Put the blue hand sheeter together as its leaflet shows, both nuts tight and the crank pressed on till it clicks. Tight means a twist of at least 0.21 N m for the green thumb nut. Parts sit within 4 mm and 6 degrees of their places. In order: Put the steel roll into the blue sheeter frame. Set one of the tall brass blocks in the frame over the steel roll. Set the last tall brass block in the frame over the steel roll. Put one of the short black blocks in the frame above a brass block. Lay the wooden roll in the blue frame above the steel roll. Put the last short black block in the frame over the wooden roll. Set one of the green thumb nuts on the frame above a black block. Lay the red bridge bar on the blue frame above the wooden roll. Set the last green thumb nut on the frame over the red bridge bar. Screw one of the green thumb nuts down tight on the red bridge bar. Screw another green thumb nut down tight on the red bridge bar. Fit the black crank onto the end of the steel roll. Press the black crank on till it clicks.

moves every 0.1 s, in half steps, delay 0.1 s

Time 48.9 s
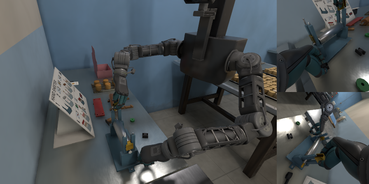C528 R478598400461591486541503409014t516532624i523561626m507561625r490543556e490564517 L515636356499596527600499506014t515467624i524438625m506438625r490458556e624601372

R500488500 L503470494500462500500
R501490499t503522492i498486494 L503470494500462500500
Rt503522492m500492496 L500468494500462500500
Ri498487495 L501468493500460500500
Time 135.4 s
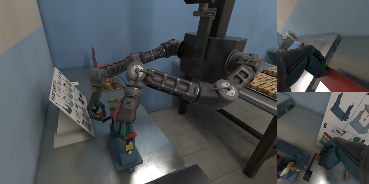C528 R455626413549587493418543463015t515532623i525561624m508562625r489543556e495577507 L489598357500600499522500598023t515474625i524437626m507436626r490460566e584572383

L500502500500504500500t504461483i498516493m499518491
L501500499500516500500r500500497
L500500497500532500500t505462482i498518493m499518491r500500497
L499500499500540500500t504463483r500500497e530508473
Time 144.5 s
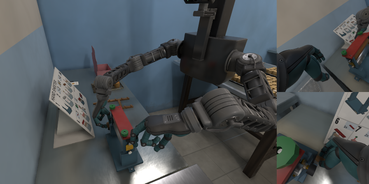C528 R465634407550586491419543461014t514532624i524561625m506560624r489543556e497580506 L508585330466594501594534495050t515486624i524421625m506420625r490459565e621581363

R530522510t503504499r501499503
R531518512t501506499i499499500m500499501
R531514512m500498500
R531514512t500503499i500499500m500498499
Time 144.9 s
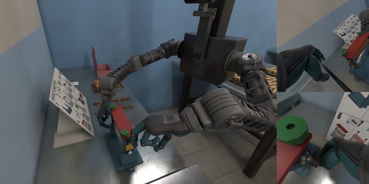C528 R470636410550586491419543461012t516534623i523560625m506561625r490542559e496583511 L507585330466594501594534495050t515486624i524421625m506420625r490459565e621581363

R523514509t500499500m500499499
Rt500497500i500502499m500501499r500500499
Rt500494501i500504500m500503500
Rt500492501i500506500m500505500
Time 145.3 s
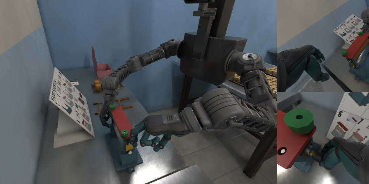C528 R471636410550586491419543461014t516533622i523562624m506562624r490542558e496584512 L507585330466594501594534495050t515486624i524421625m506420625r490459565e621581363

Rt499487502i500508501m500510501r500499504
Rt499489501i501508501m500509500r500499505
Rt499494501m500506501r500499506
R500500500t500499500m500502500r500499504
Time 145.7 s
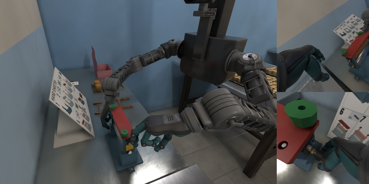C528 R473637410550586491419543461037t515520624i524571625m506572625r490541563e496584512 L508585330466594501594534495050t515486624i524421625m506420625r490459565e621581363

L500500500
R500496500r500500502
R489474497
R482448493497500500500
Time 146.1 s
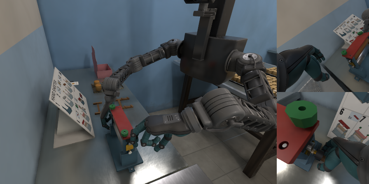C528 R472636410550586491419543461036t515521624i524572625m506573625r490540566e496584512 L508585330466594501594534495050t515486624i524421625m506420625r490459565e621581363

R486422494486506500500
R496406501473510501500t500504500i500495500m500495500e480484551
R500400508466512500500e480490565
R500398508463512500500t500504500i500495500e484494561
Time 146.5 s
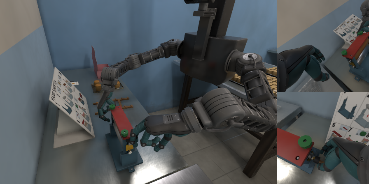C528 R470615410548583471416535459029t515525624i524568625m506568625r490540566e492580520 L508585330466594501594534495050t515486624i524421625m506420625r490459565e621581363

R501400504463512500500t500503500i500495500m500495500e490498555
R501402504465512498500t500503500i500495500e491494548
R503408506465512498500t500503500i500495500m500495500
R501420507466512500500t500504500i500495500m500495500
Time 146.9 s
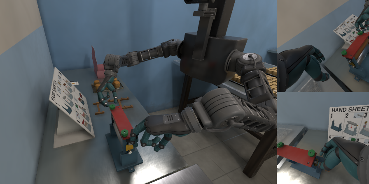C528 R470597409545574450412526459021t515527624i524563625m506564625r490540566e491579530 L508585330466594501594534495050t515486624i524421625m506420625r490459565e621581363

R504446507466512500500i500495500m500495500
R504474507465512498500t500504500i500495500m500495500
R504508507463512500500t500504500i500495500m500495500
R504536510463512500500t500504500i500495500m500495500
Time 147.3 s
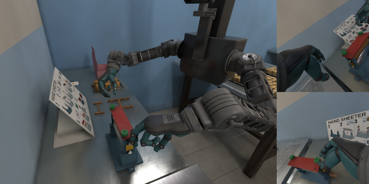C528 R470589410540558429409516462011t515532624i524557626m506558625r490540566e492585540 L508585330466594501594534495050t515486624i524421625m506420625r490459565e621581363

R506568511465512501500t500504500i500494500m500495500
R507590510466512500500t499504500i500495500m500495500
R508604509465512498500t499504500m500496500
R508608509463512500500t500504500m500497500
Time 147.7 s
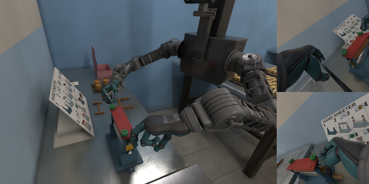C528 R472607412532535412405506468000t515537624i524551626m506551625r490540566e500600549 L508585330466594501594534495050t515486624i524421625m506420625r490459565e621581363

R508606509466512500500t500504500
R508598509469512500500t500504500
R504566507480508500500t500504500
R501534504492504500500t500503499i499498499m500498499
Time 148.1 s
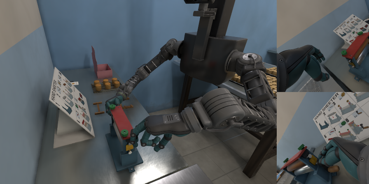C528 R473623413526519405404501474000t515540625i524551626m506551626r490540566e516618550 L508585330466594501594534495050t515486624i524421625m506420625r490459565e621581363

R496506501496502501500t501507497i498496498m500496498r500500498
R499502499t501506498i499497499m500497498r500500497
Rt500504499m500498499
Rt500503499r500500497
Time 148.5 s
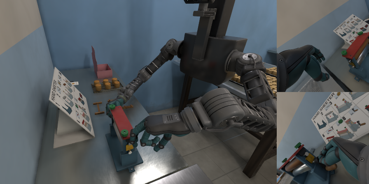C528 R473624413525518405403500474000t515541624i524550625m507550625r490540563e518619549 L508585330466594501594534495050t515486624i524421625m506420625r490459565e621581363

Ri499498499r500500497
Rr500501498
R500500497
R501498490
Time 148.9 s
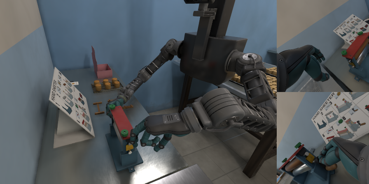C528 R473624413525518405403500474000t515541624i523550625m507550625r490541561e518619549 L508585330466594501594534495050t515486624i524421625m506420625r490459565e621581363

R506498483
R507498479500500497500
R509500480
R509500475t502517494i498492497m499492496
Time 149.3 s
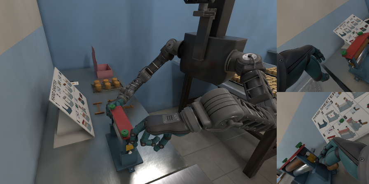C528 R473623411525518405403501475000t514541624i523550625m507550625r490541561e518620547 L507586331466594501594534495050t515486624i524421625m506420625r490459565e621581363

R512500469t505530485i496485493m498486491r500500499
R514500466t506538478i495482490m497483488r500501497
R514500461m498484489
Ri495484491r500501497
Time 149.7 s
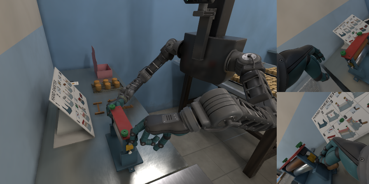C528 R474623411525518405403501475000t514542623i523547624m506547623r490542558e518620546 L507586332466594502594534495050t515486624i524421625m506420625r490459565e621581363

R512500463t506536479m498486491
R507500476r499501498
R502500487t505535480i495485492
R497500497t503524488i497493496m499495496r500499501
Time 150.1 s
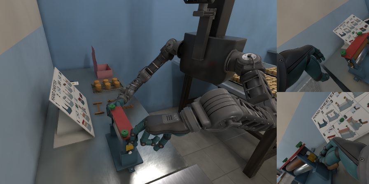C528 R474623411526517405403501474000t515543623i523547624m506546623r489543556e518620547 L508585330466594501594534496050t515486624i524421625m506420625r490459565e621581363

R494500503t501500499i500509501m501512501r500499505
R494500503t500481502i501520502m501523503r500498509
R499500501t500478502i501516501m501519502r500498508
R503500494t500482502i500515501m500514502r500499505
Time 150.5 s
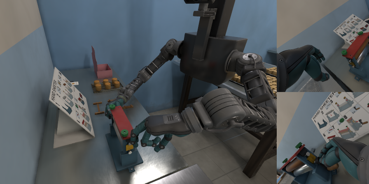C528 R473623412526517405403501474018t515531624i524563626m506565625r490541564e517619547 L508585330466594501594534495050t515486624i524421625m506420625r490459565e621581363

R506500486i500507500m500505500e502504487
R504500479e502504482
R503500480e503504483
R503500489e503502489
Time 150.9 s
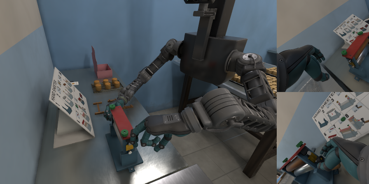C528 R474623408526517405403501474032t515524625i524570626m506570625r490541566e518620544 L508585330466594501594534495050t515486624i524421625m506420625r490459565e621581363

Re501500496
hold
Rt500507500i500494500m500495500
hold
Ri500494500m500495500
